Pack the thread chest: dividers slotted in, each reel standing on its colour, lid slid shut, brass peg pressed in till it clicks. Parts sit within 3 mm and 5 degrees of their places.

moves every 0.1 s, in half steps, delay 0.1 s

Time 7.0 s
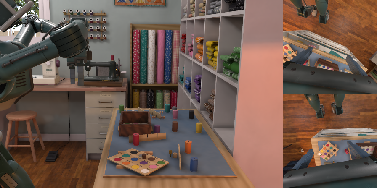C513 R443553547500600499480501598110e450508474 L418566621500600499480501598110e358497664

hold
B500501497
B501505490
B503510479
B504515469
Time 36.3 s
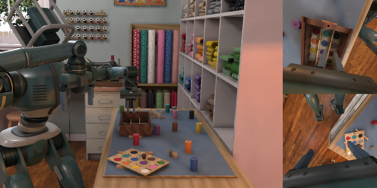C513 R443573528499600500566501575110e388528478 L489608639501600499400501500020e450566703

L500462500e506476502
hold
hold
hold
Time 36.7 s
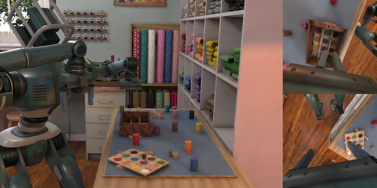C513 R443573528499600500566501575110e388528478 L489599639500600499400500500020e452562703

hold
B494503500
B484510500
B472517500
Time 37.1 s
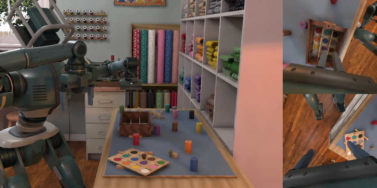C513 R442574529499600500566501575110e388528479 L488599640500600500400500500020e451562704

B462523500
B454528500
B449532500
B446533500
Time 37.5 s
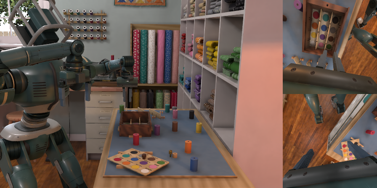C513 R436574548499600500566501575110e382528496 L482599659500600500400500500020e446562720

B446533500
B448532500
B452530500
B459525500
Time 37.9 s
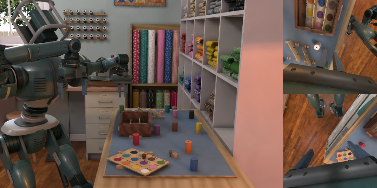C513 R428573574499600500566501575110e374528521 L474599685500600499400500500020e438562746

B469519500
B480513500
B490506500
hold
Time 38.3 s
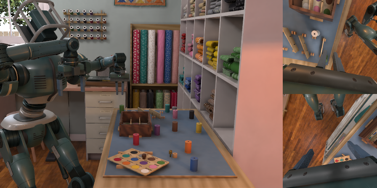C513 R424573588499600499566501575110e370528537 L470599699500600499400500500020e433562762

hold
hold
hold
hold
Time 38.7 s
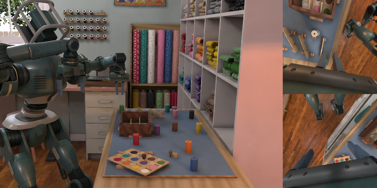C513 R424574588499600500566501575110e369528538 L470599699500600499400500500020e433562762

hold
L507512509e487490506
L517526522e478482506
L525544534e473480509
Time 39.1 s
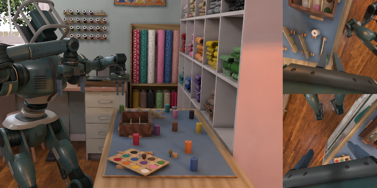C513 R424574588499600500566501575110e369528538 L471601700500600500400500500020e432561763

Re502500501 L528558537e472490506
L527562539e478494506
L526558536e488498504
L519546527e495500502
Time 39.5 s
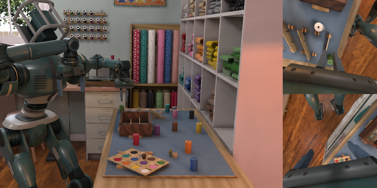C513 R424573588499600500566501575110e369528538 L477613708500600499400500500020e427558764

L511532515
L506516507
hold
hold
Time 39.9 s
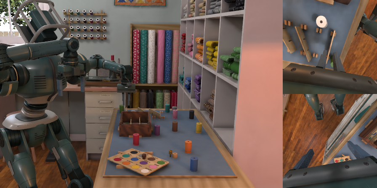C513 R424573588499600500566501575110e369528538 L479618710500600499400500500020e426558764

hold
hold
hold
L501500498
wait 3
L498512499
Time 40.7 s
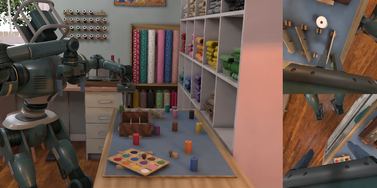C513 R424573588499600500566501575110e369528538 L480618710500600499400500500020e426558764

L497526501
L499536502
L500540500
L501538498
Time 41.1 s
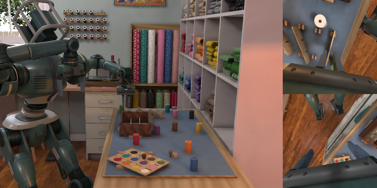C513 R424573588499600500566501575110e369528538 L479623710500600499400500500020e427557764

L500534500
L500526500e507506499
L500520500
hold
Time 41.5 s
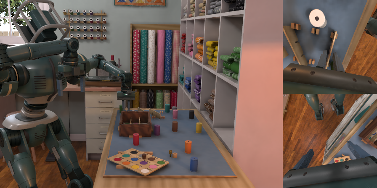C513 R424574588499600500566501575110e369528538 L479630710500600499400500500020e428557764

L500504500
hold
hold
L500500500500500500480
hold
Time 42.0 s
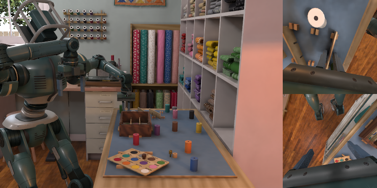C513 R424573588499600500566501575110e369528538 L479632710500600499400500499020e429558764

hold
hold
hold
hold
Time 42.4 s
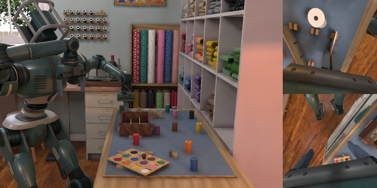C513 R424573588499600500566501575110e369528538 L479632710500600499400500499003e429558764

L500478500
L501454498500498500500
L503436488500492500500
L504430478500482500500e512508498
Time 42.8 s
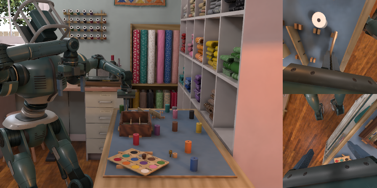C513 R424573588499600500566501575110e369528538 L479625710500600499400500498003e428557764

L509438467500474500500e528510494
L512454460499468502500e542504491
L513468456499464502500e551500486
L513476456500462500500e550502483
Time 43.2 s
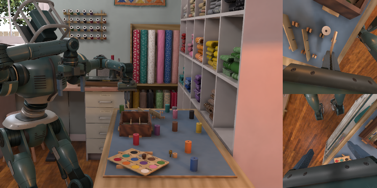C513 R424573588499600500566501575110e369528538 L481613703500600499402499478003e433558763

L513480458500464500500e548502483
L515484458500464500500e549500481
L515488458500464500500
L513490458500464500500
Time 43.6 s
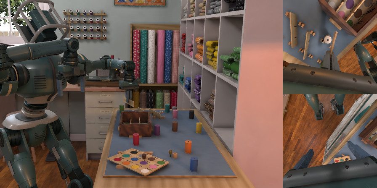C513 R424574588499600500566501575110e369528538 L484609694500600500412500453003e443558759

L513490458500464500500
L513492458500462500500
L513494458500462500500
L513496458500464500500
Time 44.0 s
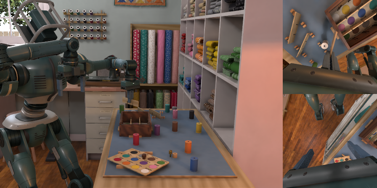C513 R424573588499600500566501575110e369528538 L486607685500600500428500431003e453558754

L513496458498464499500
L513498456498464499500
L513500456500464500500
L515500458500464500500
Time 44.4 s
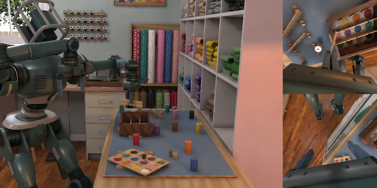C513 R424573588499600500566501575110e369528538 L489607675500600499449499414003e462558748

L513502458500464500500
L513502458500464500500
L513504458500464500500
L514504460501464498500
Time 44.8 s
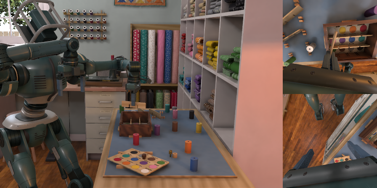C513 R424573588499600500566501575110e369528538 L492607666500600500473500404003e469558740

L510506463501468498500
L509508467500472500500
L508510475500478500500
L506510485500486500500
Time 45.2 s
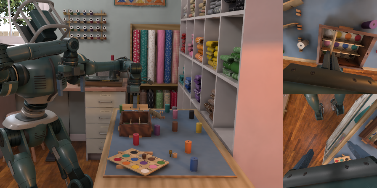C513 R424573588499600500566501575110e369528538 L494609659500600500496500400003e475558733

hold
L501502498500498500500
hold
hold
L500508500
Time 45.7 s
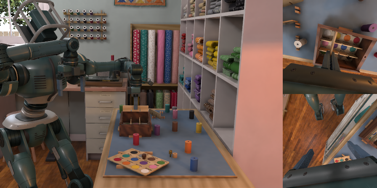C513 R424573588499600500566501575110e369528538 L494610657500600500500500400003e476558731

L500516500497500501500
L500520500
L499520502
L500522500
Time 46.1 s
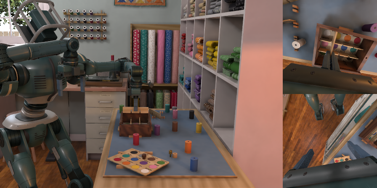C513 R424573588499600500566501575110e369528538 L494613657500600499500499400003e476559731

L500526500
L500528500e503498497
L500528500
L501524498
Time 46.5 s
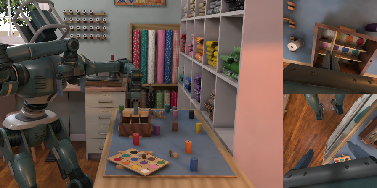C513 R424573588499600500566501575110e369528538 L494618657499600499500499400003e476559731

L500522500
L500520500
L500522500
L500524500
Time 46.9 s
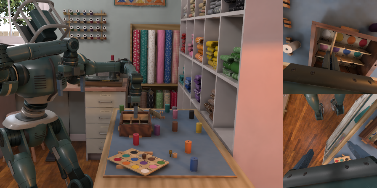C513 R424574588499600500566501575110e369528538 L494623657500600499500499400003e476560731

L500526500
L500524500
L500520500
L500514500
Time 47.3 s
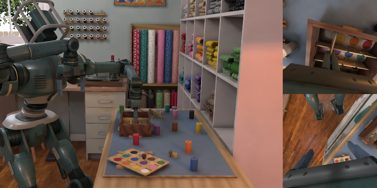C513 R424574588499600500566501575110e369528538 L494628657499600499500499400003e477561730

L500510500
hold
hold
L500500500500500500517
